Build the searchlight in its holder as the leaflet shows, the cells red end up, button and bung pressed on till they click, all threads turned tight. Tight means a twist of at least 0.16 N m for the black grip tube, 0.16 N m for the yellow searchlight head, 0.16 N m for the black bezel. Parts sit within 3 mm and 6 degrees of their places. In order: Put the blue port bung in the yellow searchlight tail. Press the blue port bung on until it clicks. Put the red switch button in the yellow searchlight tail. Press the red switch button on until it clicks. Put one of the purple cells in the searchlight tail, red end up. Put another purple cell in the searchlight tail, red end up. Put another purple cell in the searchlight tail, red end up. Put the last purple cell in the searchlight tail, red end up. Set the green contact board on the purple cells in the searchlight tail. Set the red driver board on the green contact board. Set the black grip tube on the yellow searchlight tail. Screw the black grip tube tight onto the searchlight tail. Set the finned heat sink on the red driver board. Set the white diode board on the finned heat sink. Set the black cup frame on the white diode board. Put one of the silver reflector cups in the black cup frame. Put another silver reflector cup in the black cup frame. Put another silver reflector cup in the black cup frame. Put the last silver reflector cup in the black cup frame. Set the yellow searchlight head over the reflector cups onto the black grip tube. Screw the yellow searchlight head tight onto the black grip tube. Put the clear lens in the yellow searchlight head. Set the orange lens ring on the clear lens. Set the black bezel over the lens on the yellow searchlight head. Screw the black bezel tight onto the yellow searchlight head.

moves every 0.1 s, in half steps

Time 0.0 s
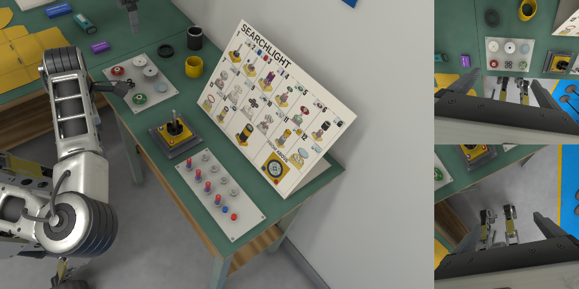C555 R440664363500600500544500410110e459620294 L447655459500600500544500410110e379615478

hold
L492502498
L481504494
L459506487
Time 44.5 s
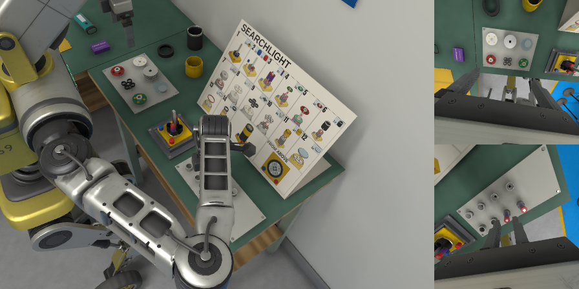C555 R507697355500600499528500404026e503635284 L443664454500600500550500413110e387621498

R500510500
R502520501503500499500
R502528501
R500530500
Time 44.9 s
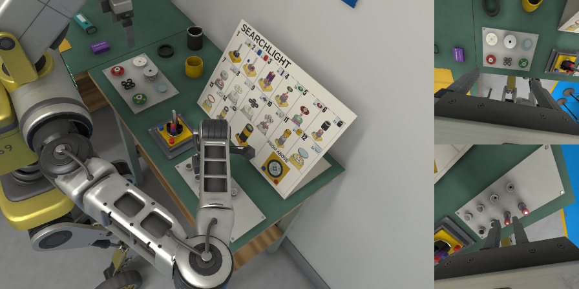C555 R508701355500600501528501404026e503636283 L443664454500600500550500413110e387621498

R500524500
R500514500
R500506500
R500504500
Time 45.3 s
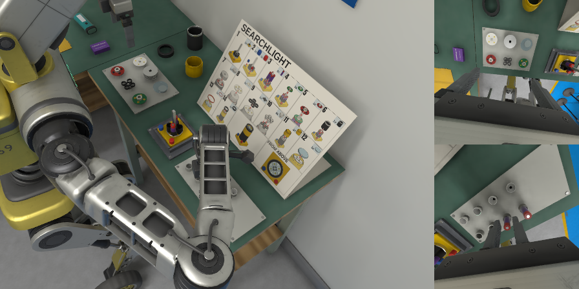C555 R508705355500600501528501404026e503637284 L443664454500600500550500413110e387621498

hold
hold
R500500500500500500483
hold
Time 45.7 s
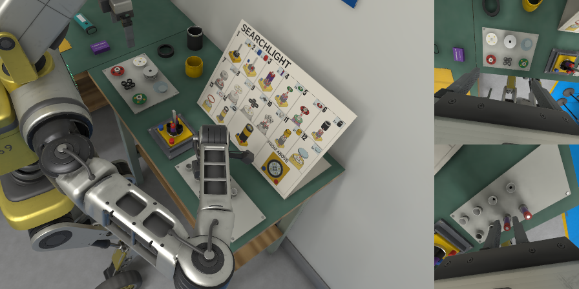C555 R508705355500600501528501404013e503637284 L443664454500600500550500413110e387621498

hold
hold
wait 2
R500484500
R498468503
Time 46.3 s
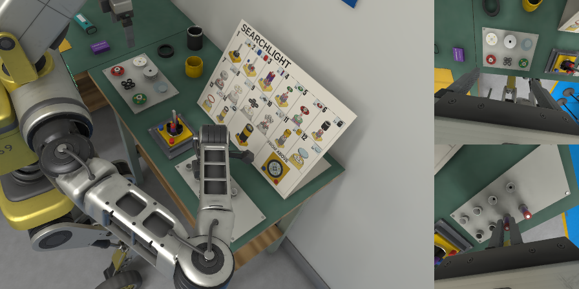C555 R508704355500600501528501404013e503637284 L443664454500600500550500413110e387621498

R489458524500506500500
R477454549500514500500e530476549
R464464576498520499500
R456476592499526502500
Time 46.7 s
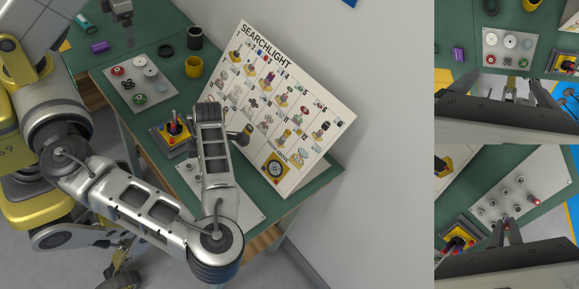C555 R504696362501600500521500402013e509633294 L443664454500600500550500413110e387622498

R453484600501528503500
R453486600502528501500
R455486597500526500500
R457486590500526500500
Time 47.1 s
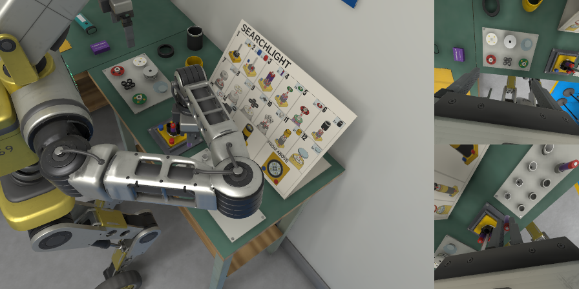C555 R493692387500600499498499400013e517630319 L443664454500600500550500413110e387622498

R464488576502522501500
R472492558502516501500e497486567
R482500536502510501500e497492542
R492508518
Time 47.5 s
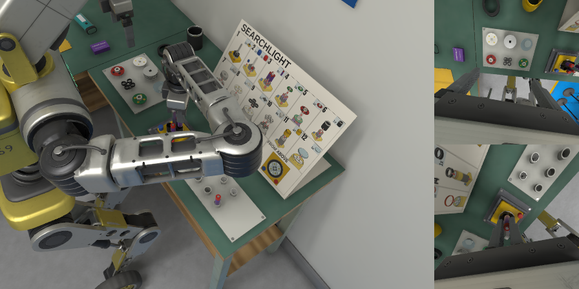C555 R487690400500600500485500401013e517628335 L443664454500600500550500413110e387621498

R498508508500502500500
hold
hold
hold
hold
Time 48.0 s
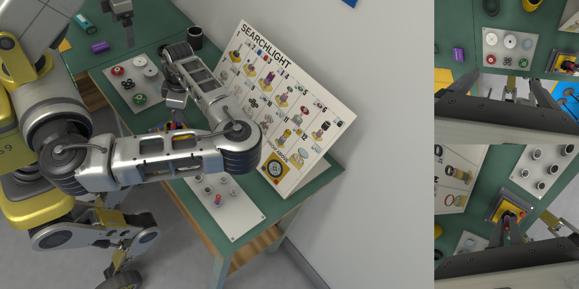C555 R486691401500600500484500401013e517628336 L443664454500600500550500413110e387621498

R499502497
R498506499501500498500
R500510500
R500512500
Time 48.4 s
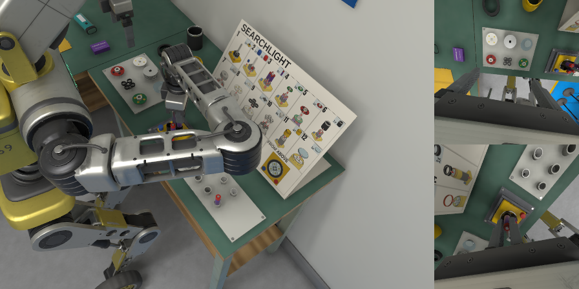C555 R486692401500600500484500401013e517629336 L443664454500600500550500413110e387621498

R500510500
R500508500
R500506500
hold
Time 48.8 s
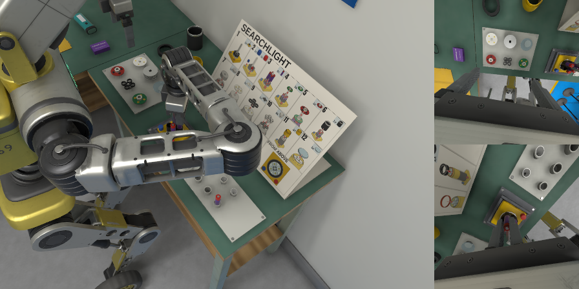C555 R486694401500600500484500401013e517630336 L443664454500600500550500413110e387621498

hold
hold
R500512500
R500522500
R500522500
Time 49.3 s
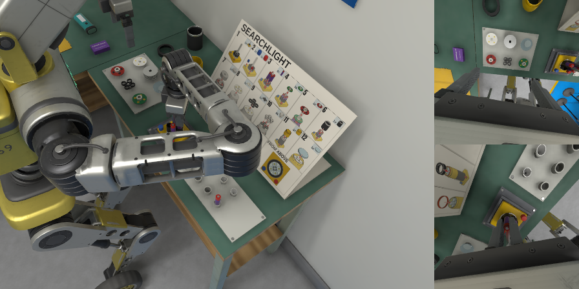C555 R486696401500600500484500401013e518631337 L443664454500600500550500413110e387621498

R500518500
R500512500
R500504500500500500510
R500500500500500500507
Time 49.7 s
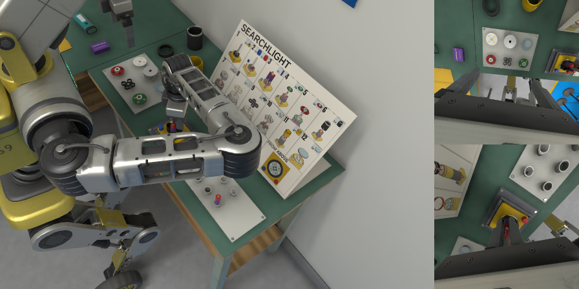C555 R486699401500600500484500401018e518633337 L443664454500600500550500413110e387621498

hold
hold
R500498500
R500486500
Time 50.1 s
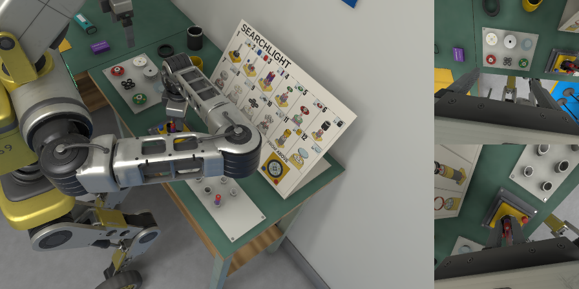C555 R486699401500600500484500401020e518633337 L443664454500600500550500413110e387621498

R502472497
R511460476
R523460451500500500506
R534478427
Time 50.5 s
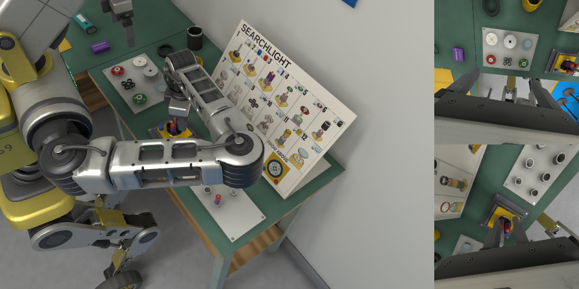C555 R489691395501600500484500401026e518629330 L443664454500600500550500413110e387621498

R542500409
R546510402
R546512402e471508383
R547512403e460506386
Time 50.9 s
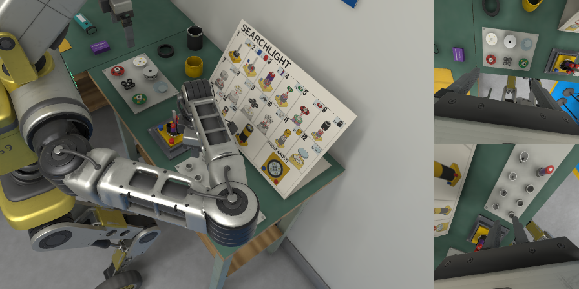C555 R500693372500600501484501401026e514631304 L443664454500600500550500413110e387621498

R547512403
R544510405
R540510412
R533508429
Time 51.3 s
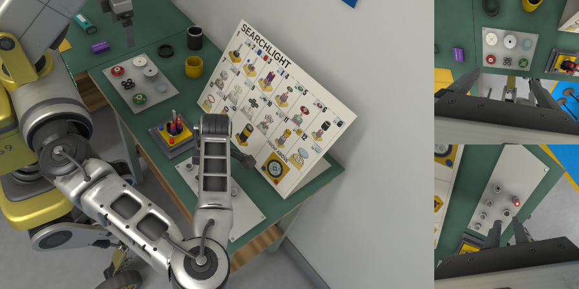C555 R509695352500600501484501401026e502634282 L443664454500600500550500413110e387621498

R528508445
R518510467
R509512484
R503508495
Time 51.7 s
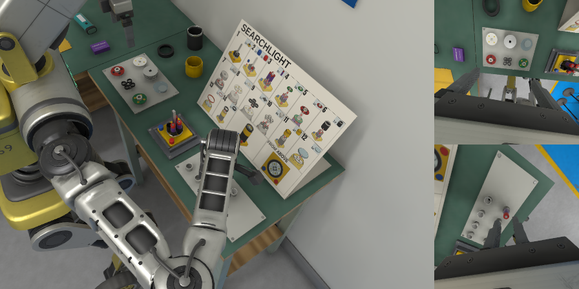C555 R512697346500600500484500401026e496636276 L443664454500600500550500413110e387621498

hold
R500500500
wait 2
R500510500
R502520501499498502500
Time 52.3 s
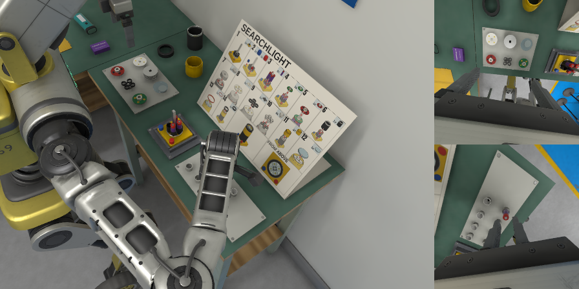C555 R512699346500600500484500401026e496636276 L443664454500600500550500413110e387621498

R502528501
R500530500
R500524500
R500514500
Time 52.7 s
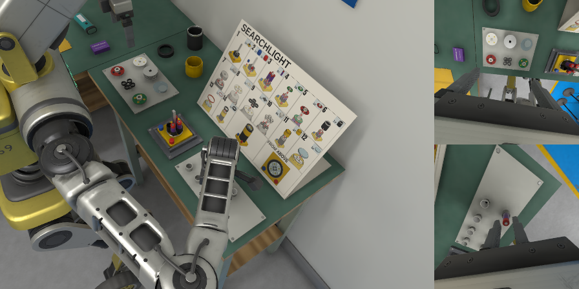C555 R512704346499600500485500401026e497637276 L443664454500600500550500413110e387621498

R500508500
hold
hold
R500500500500500500483
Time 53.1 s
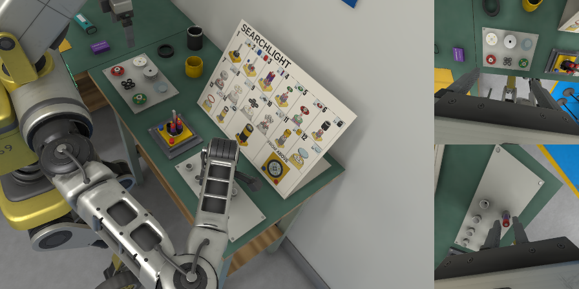C555 R512705346500600500485500401026e497637277 L443664454500600500550500413110e387621498

hold
hold
hold
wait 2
R500488500
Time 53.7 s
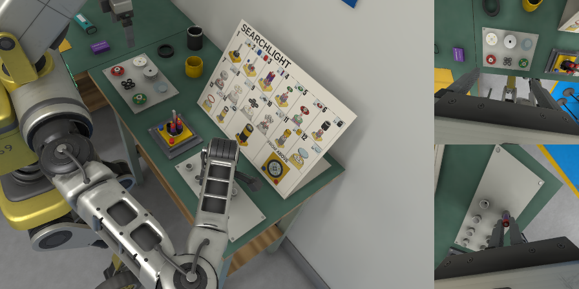C555 R512705346499600500485500401013e497637277 L443664454500600500550500413110e387621498

R496474503
R486460513
R471454527
R451464546e530484533
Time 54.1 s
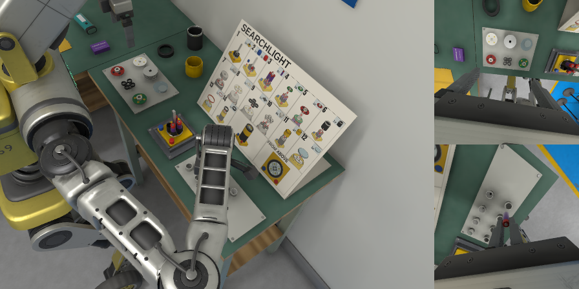C555 R508696350500600500485500401013e498636278 L443664454500600500550500413110e387621498

R434480562e544480552
R425490568e552482575
R425490568
R427488569
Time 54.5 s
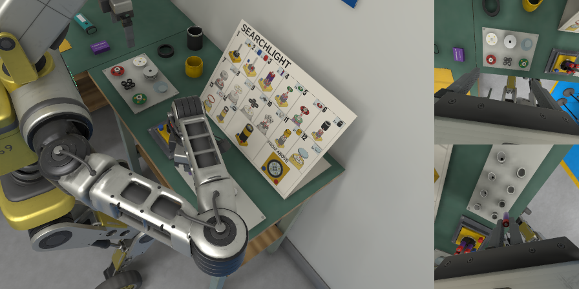C555 R494694363500600499485499401013e509632293 L443664454500600500550500413110e387621498

R425490568502502501500
R425490568
R427490569e525482624
R435490576e514482627
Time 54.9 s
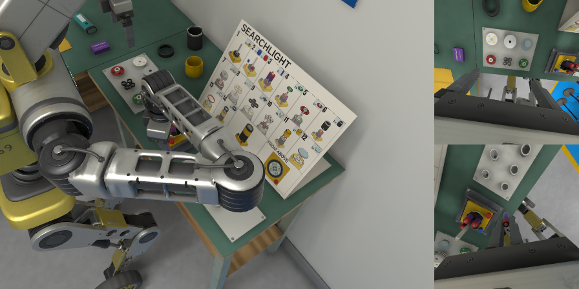C555 R476691380500600499484499401013e517629318 L443663454500600500550500413110e387621498

R447490578e504488617
R480492578e494492588
R513494576
R529496564
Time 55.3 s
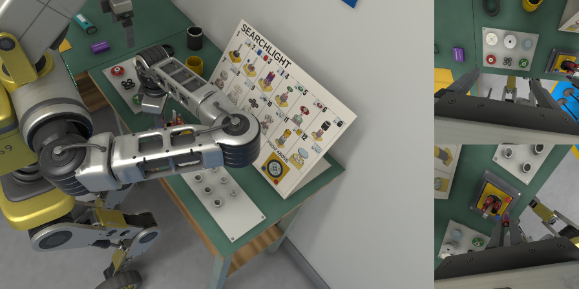C555 R473689397500600500484499401013e517627339 L443664454500600500550500413110e387621498

R527498547
R519506527
R509510512
R504508505
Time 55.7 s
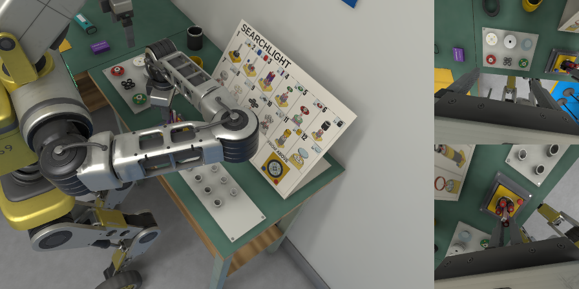C555 R477691402500600500484500401013e516628342 L443664454500600500550500413110e387621498

hold
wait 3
R498500499
R498504499
R498508499
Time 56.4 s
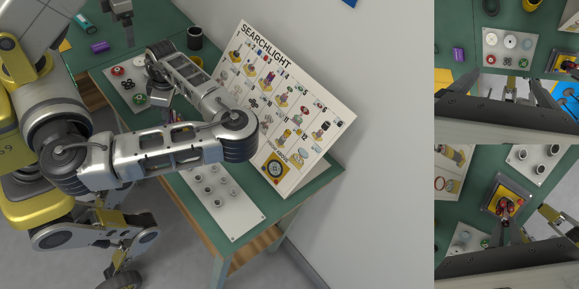C555 R477691402500600500484500401013e516628342 L443664454500600500550500413110e387621498

R500508500
R500508500
R500508500
R500508500
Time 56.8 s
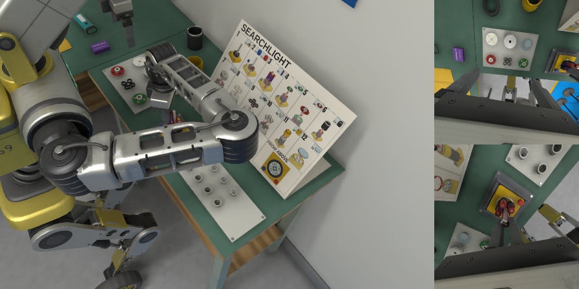C555 R477693402500600500484500401013e516629343 L443664454500600500550500413110e387621498

R500508500
hold
hold
hold
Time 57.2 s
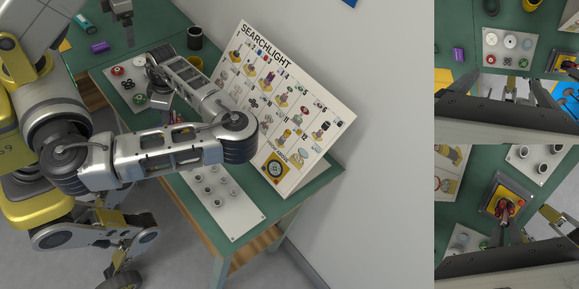C555 R477694402500600500484500401013e517630343 L443664454500600500550500413110e387621498

R500512500
R500522500
R500522500
R500518500
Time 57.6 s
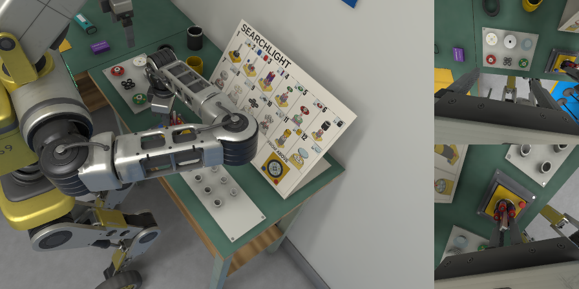C555 R477698402500600500484500401013e517632343 L443664454500600500550500413110e387621498

R500512500
R500504500501500498510
R500500500501500498507
hold
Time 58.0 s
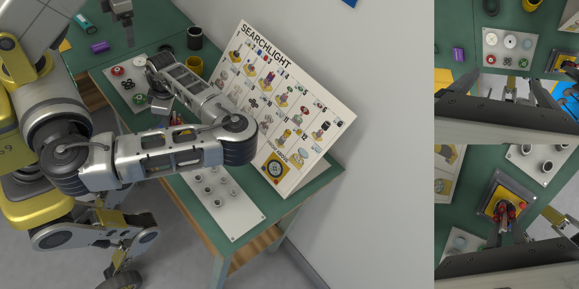C555 R477699402500600500484500401020e517633343 L443664454500600500550500413110e387621498

hold
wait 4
L501502498500500500460
L503512495500500500460
R500498500 L505530487500498500460
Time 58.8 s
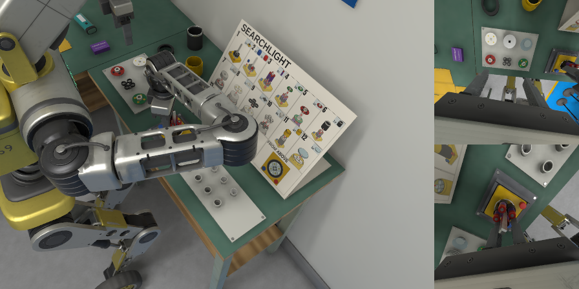C555 R477699402500600500484500401020e517633343 L443665453500600500550500413064e388622498

R500488500 L512556475500496500460
R499472497 L516578463500494500465
R498446492 L520590456500492500500e557518500
R493432480499498502510 L521594454500492500500e563520498
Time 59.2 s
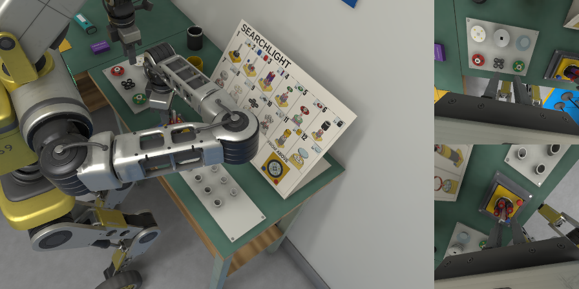C555 R476690401500600501484501401020e517629342 L447683445500600500554500416029e397625499

R487458449500492500500 L519594453500492500500
R487494420500486500500 L517588457498492499500
R519518417500484500500 L516572463
R555528425497484501500 L513558473501496498500
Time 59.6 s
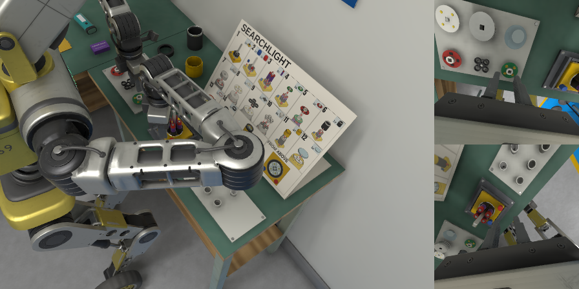C555 R478689385500600501495501400030e518628328 L450701436500600500558500418029e411633496

R575530434497486501500e493518386 L509540484
R581528440500486500500 L504524493
R585526442500484500500 L501510498
R585526442498484499500
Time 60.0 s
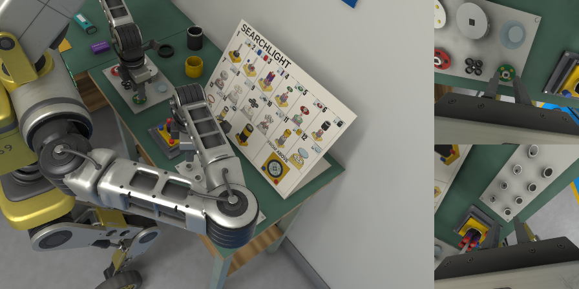C555 R496696372500600500506500400030e514632304 L451706435500600500559500419029e415636495

R585528442498484499500 L500500500
R584526444500484500500
R579526445500484500500
R574524450499484497500
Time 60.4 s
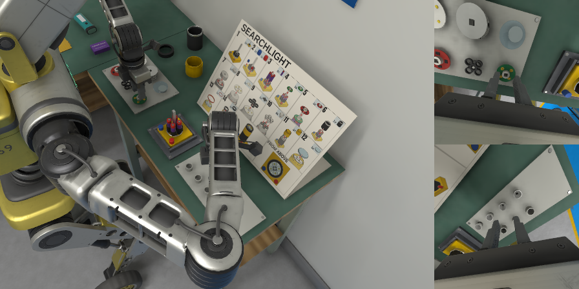C555 R514701359499600500517500402030e507636289 L451706435500600500559500419029e415636495

R560520458498488499500
R547514469500492500500
R529514482501494498500
R514514492
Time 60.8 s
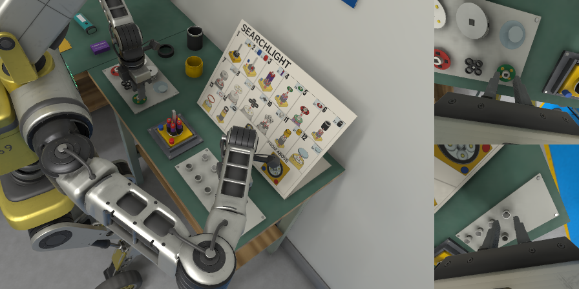C555 R522705353500600500523500403030e504637285 L451706435500600500559500419029e415636495

R504508497
hold
hold
L497512501
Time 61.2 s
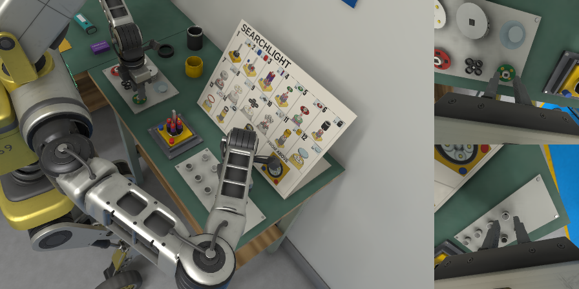C555 R523706353500600500523500403030e504638285 L451706435500600500559500419029e415636495

L496522503497500501500
L499522502
L500516500
L500510500
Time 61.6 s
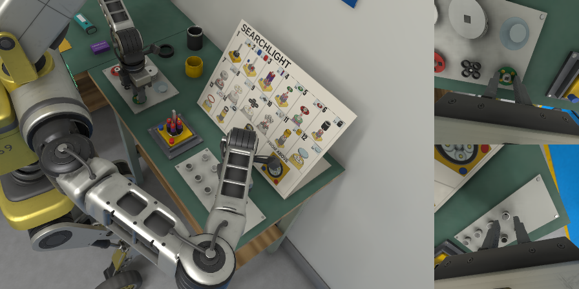C555 R523706353500600500523500403030e504637285 L451710435500600499559499419029e414639495

hold
L500502500
L500500500500500500483
hold
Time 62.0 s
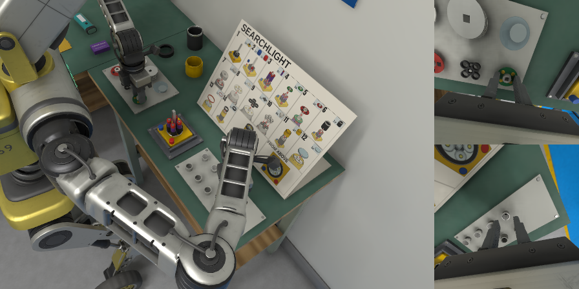C555 R523706353500600500523500403030e504637285 L451710435500600499559499419017e414639495

hold
hold
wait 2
L500488500
L502476497
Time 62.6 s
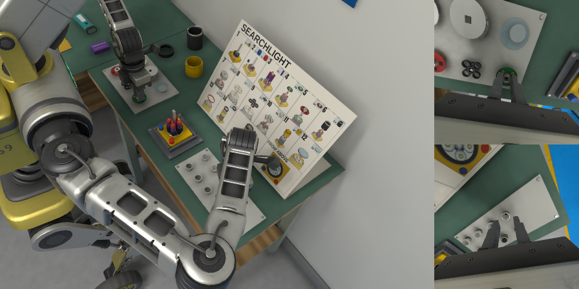C555 R523706353500600500523500403030e504637285 L451709435500600499559499419017e414638495

L516460484
L529448468e546464480
L544444454e563464469
Re503494504 L553446442e573470458
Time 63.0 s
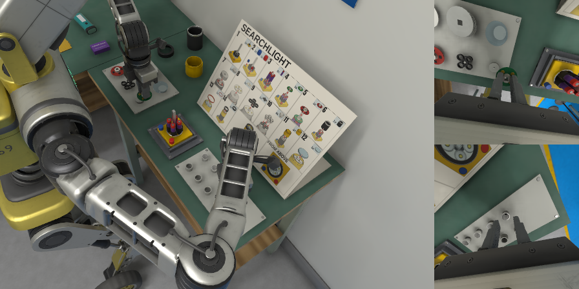C555 R523706353500600500523500403030e504638285 L458698427500600499559500419017e423632492

L556448437500500500500
L557448438
L557448438
L556448440
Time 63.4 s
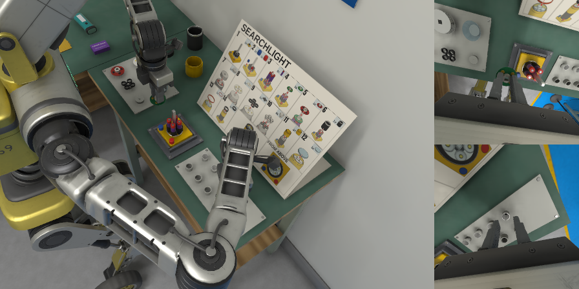C555 R523706353500600500523500403030e504637285 L471686414500600500559500419017e438626480

L553452442
L547458448
L538478460
L528498470
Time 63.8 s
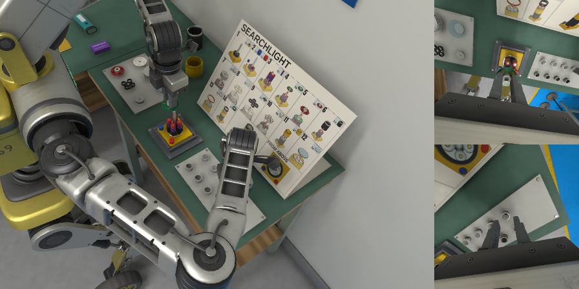C555 R523706353500600500523500403030e504637285 L479679404500600500559500419017e448622469

L516510484
L506514494
hold
L500504500
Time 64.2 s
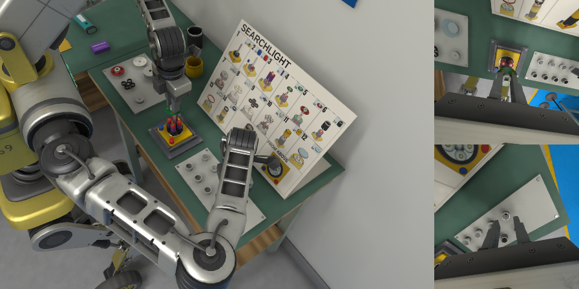C555 R523706353500600500523500403030e504637285 L482681402500600499559500419017e450623466

hold
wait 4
L499502502
L499506502503498499500
L500508500
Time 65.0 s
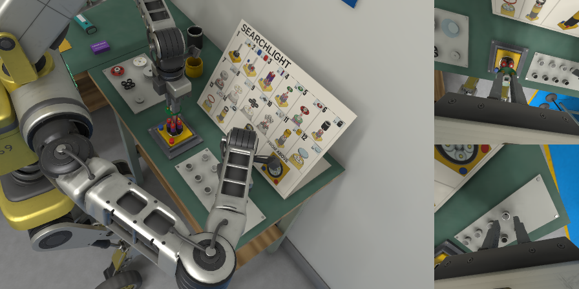C555 R523706353500600500523500403030e504637285 L481682402500600501559500420017e450623466

L500510500
L500510500
L500508500
L500506500
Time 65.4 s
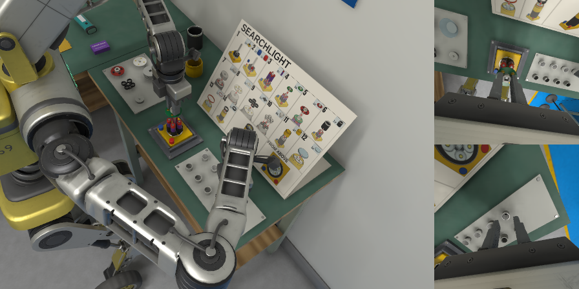C555 R523706353500600500523500403030e504637285 L482684402500600501559500420017e450624466

hold
hold
hold
L500512500
L500524500
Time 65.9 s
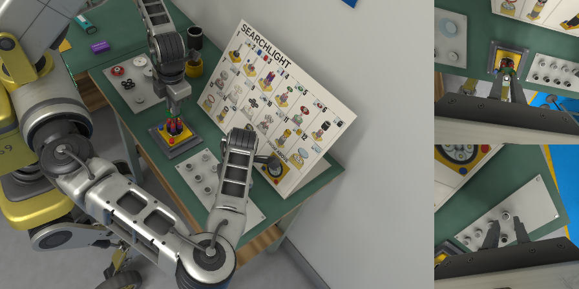C555 R523706353500600500523500403030e504637285 L482685402500600501559500420017e450625466

L500534500
L500538500
L500532500
L500522500
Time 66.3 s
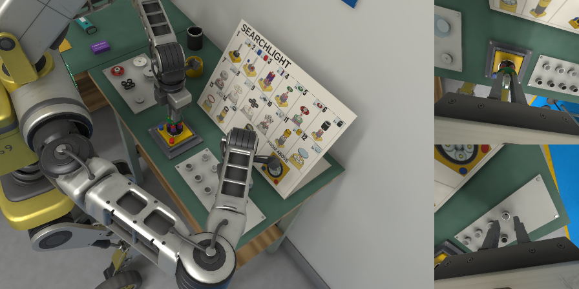C555 R523706353500600500523500403030e504637285 L482693402500600501559500420017e451629466

L500512500
L500504500500500500510
hold
hold
